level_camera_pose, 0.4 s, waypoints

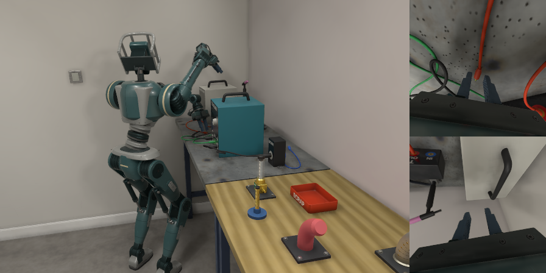R 95 236 2226, 57 76 32, -47 -1 88, 33. L -20 576 1951, 26 90 -34, 78 0 62, 26. Base. Camera 1487, -1 30 95, 100 3 0
R524559806557576532453499588033 L495644738526590466578500562026 B500500500

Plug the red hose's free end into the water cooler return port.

R524559806557576531452499588033 L496648737526591467578500562026
